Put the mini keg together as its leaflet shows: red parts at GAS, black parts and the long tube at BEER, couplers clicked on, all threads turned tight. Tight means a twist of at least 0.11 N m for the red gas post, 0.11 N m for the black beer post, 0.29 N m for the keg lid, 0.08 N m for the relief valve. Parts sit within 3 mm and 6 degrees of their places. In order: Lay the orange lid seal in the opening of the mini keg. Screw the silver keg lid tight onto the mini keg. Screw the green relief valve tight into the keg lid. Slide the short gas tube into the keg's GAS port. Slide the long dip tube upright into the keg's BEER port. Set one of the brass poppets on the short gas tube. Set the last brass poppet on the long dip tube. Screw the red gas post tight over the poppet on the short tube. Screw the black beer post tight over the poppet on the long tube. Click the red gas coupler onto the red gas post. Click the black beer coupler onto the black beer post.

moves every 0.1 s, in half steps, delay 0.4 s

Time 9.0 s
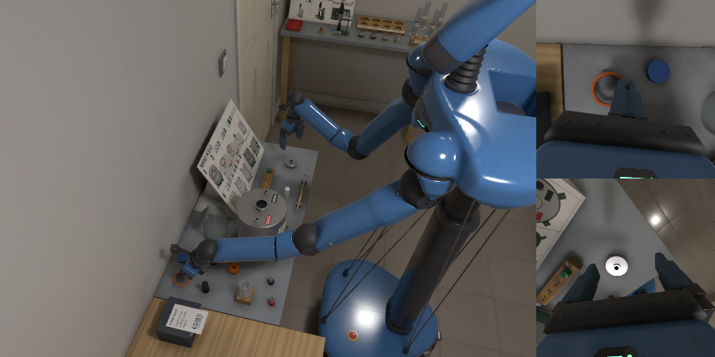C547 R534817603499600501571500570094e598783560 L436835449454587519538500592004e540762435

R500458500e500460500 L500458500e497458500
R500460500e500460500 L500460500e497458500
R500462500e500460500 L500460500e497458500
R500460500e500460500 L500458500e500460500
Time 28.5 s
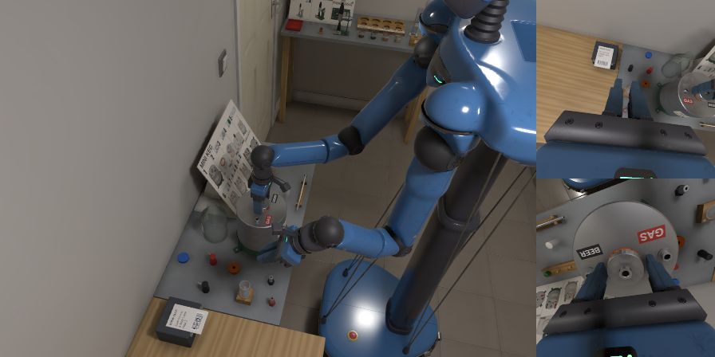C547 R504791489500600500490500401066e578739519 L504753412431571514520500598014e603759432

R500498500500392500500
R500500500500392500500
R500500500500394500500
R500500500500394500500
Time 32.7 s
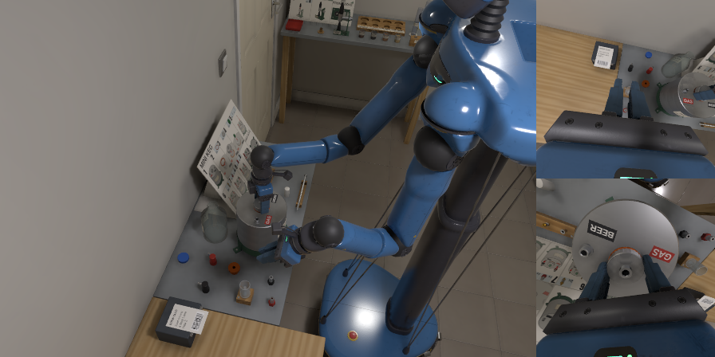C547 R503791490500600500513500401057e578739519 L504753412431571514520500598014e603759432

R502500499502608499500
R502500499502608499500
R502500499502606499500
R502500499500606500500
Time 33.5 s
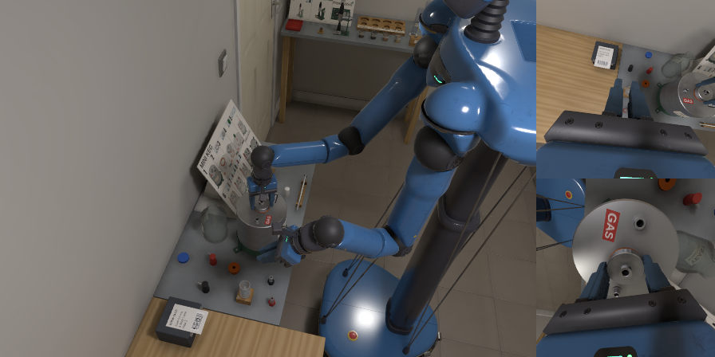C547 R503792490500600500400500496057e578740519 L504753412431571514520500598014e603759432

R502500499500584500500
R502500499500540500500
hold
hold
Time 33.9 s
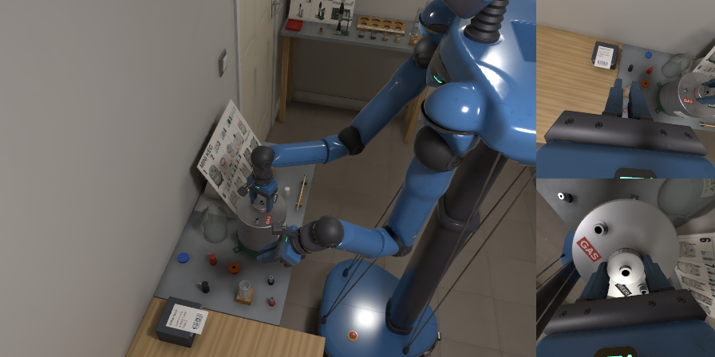C547 R503792490500600500430500572057e578740519 L504753412431571514520500598014e603759432

R502500499500498500510
R502500499500498500509
hold
hold
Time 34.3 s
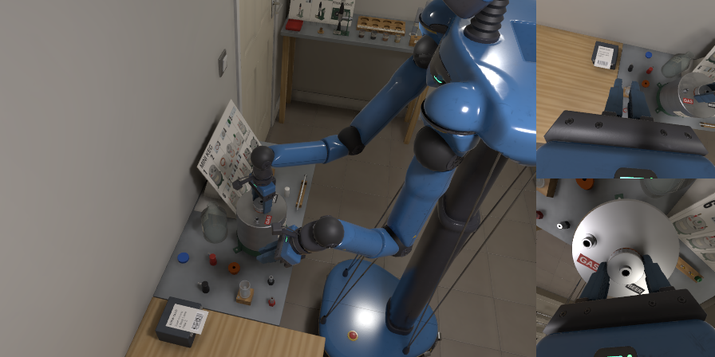C547 R503792490500600500444500583057e578739519 L504753412431571514520500598014e603759432

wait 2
R498500501500494500500
R498500501500458500500
R500498500500422500500
R500498500500406500500
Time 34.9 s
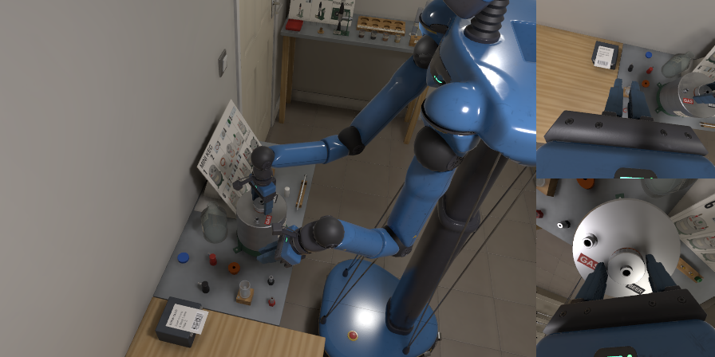C547 R504792489500600500444500583066e578740518 L504753412431571514520500598014e603759432

R501500502500402500500
R501500502500402500500
R500498500500404500500
R500498500500404500500
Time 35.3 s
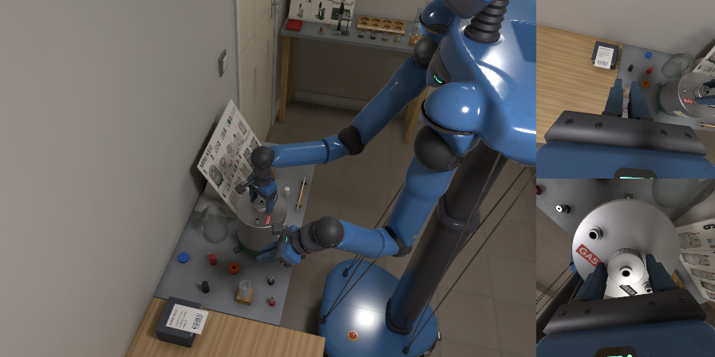C547 R504792489500600500416500554066e578739518 L504753412431571514520500598014e603759432

R500500500500402500500
R500500500500402500500
R502500499500404500500
R502498499500404500500
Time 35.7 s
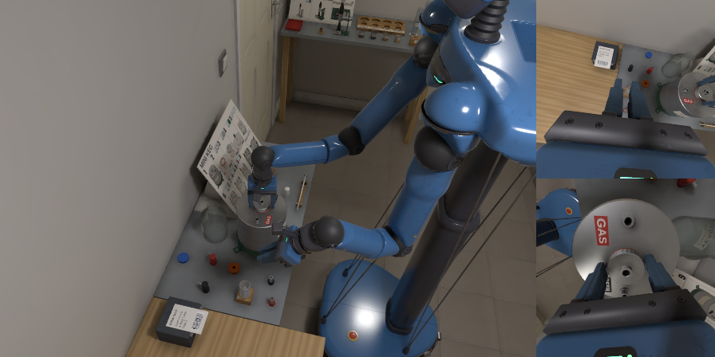C547 R504792490500600500402500481066e578740519 L504753412431571514520500598014e603759432

R500498500500410500500
R500500500500444500500
R500500500
hold
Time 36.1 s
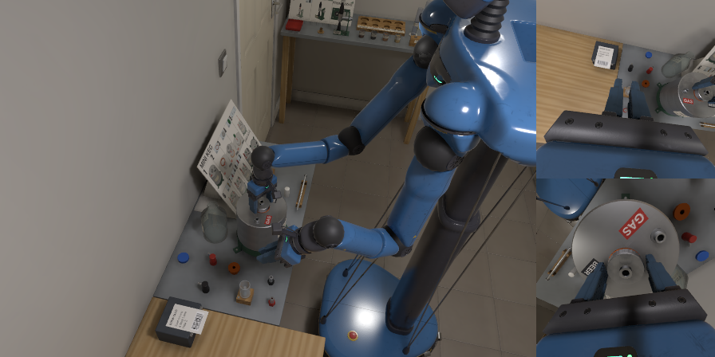C547 R504792489499600500441500419066e578740519 L504753412431571514520500598014e603759432

R500500500500500500500
hold
R501498502500500500484
hold
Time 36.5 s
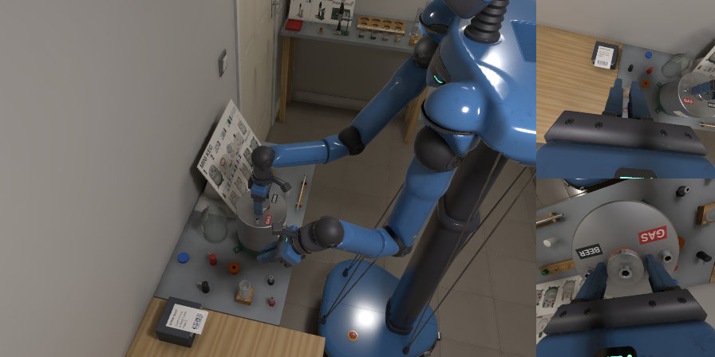C547 R504792489499600500472500404066e578740519 L504753412431571514520500598014e603759432

R500500500
hold
hold
hold
R500498500500506500500
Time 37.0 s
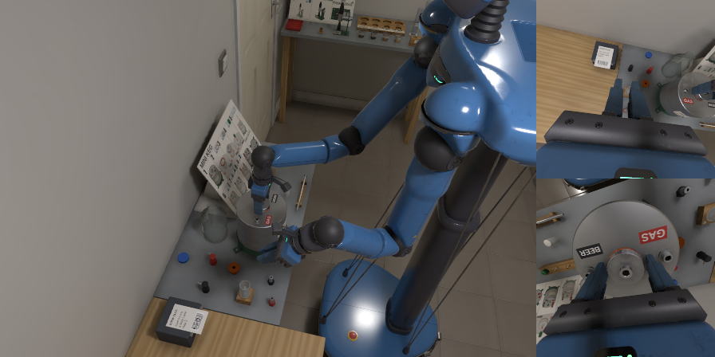C547 R504792490499600500472500404065e578740519 L504753412431571514520500598014e603759432

R500500500500538500492
R500500500500572500500
R500500500500586500500
R500500500500588500500
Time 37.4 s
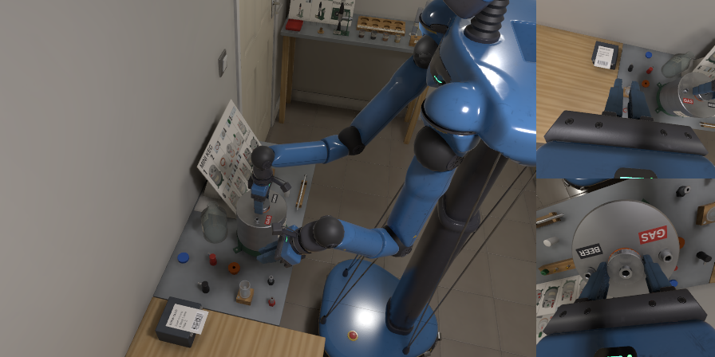C547 R504792490499600500470500405058e578740519 L504753412431571514520500598014e603759432

R500500500500588500500
R500500500500588500500
R500500500500588500500
R501498502500588500500
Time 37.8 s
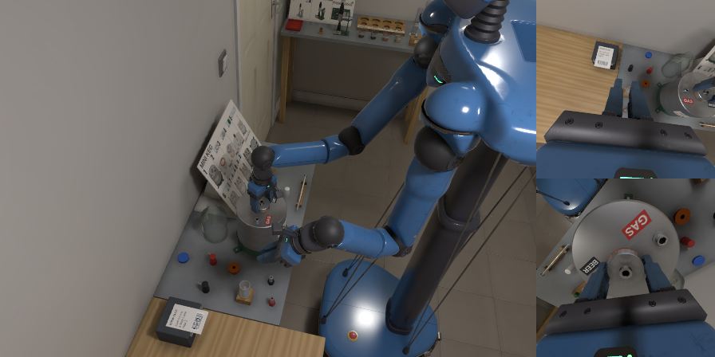C547 R503792489499600500421500439058e578740519 L504753412431571514520500598014e603759432

R501498502500588500500
R501498502500584500500
R502498499500552500500
R502498499500518500500
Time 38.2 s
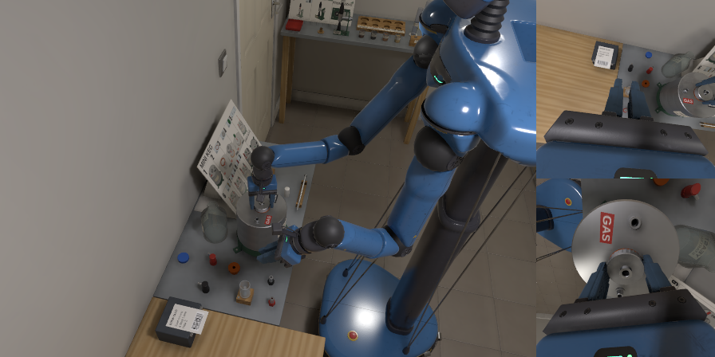C547 R503792489500600500400500503058e578740519 L504753412431571514520500598014e603759432

R501498502500504500504
hold
hold
hold
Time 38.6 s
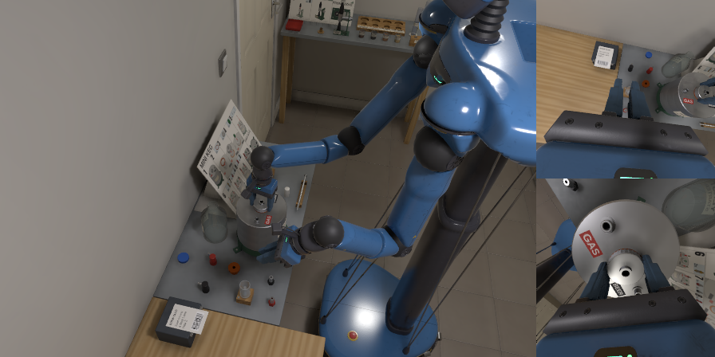C547 R503792489500600500409500540056e578739518 L504753412431571514520500598014e603759432

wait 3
R501498502500528500490
R501498502500548500500
R502500499500536500500
R502500499500516500500
hold
